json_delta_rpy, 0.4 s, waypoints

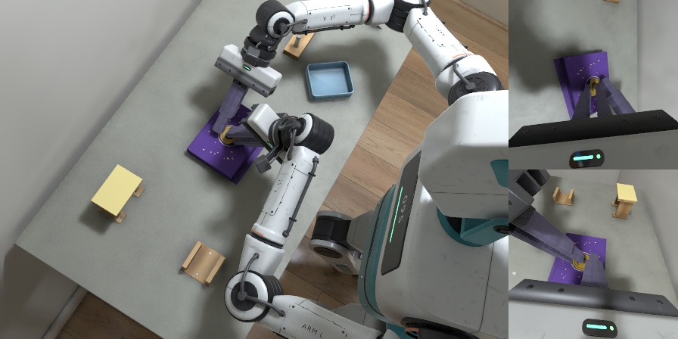R 500 -156 839, 19 69 -70, 96 -28 -1, 0. L 460 -145 843, 55 -16 -82, 79 -23 57, 12. Base. Camera 380 318 1940, 2 -34 -94, -95 -29 9

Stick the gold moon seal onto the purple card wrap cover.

{"right": {"position": {"x": 1.1, "y": -1.6, "z": -3.8}, "rotation": {"roll": -0.5, "pitch": 0.1, "yaw": -0.2}}, "left": {"position": {"x": -9.1, "y": 2.5, "z": 14.1}, "rotation": {"roll": 0.0, "pitch": 0.0, "yaw": 0.5}, "grip": 0.12}}
